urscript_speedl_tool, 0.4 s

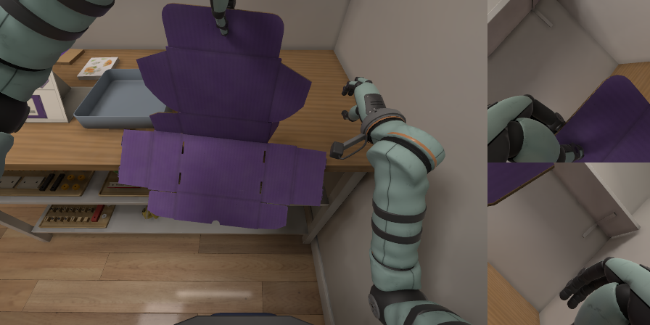R 229 293 393, 2 68 73, 3 -73 68, 31, tips 13 17 104, 18 61 105, 3 61 105. L -30 136 375, 5 96 28, -22 29 -93, 0, tips 13 -38 104, 18 -49 107, 4 -48 106. Base. Head 0 40. Camera 1285, 0 79 61, 100 0 0

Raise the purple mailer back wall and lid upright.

speedl(in_tool([-0.001, 0.000, 0.000, 0.00, 0.00, 0.00]), a=5) # right
rq_move(155) # right
set_thumb([0.000, 0.000, 0.000]) # right
set_index([0.000, 0.000, 0.000]) # right
set_middle([0.000, 0.000, 0.000]) # right
speedl(in_tool([0.004, -0.076, 0.062, -0.02, 0.02, -0.01]), a=5) # left
rq_move(255) # left
set_thumb([0.000, 0.000, 0.000]) # left
set_index([0.000, 0.000, 0.000]) # left
set_middle([0.000, 0.000, 0.000]) # left
set_base([0.000, 0.000, 0.000])
set_head([0.00, 0.00])
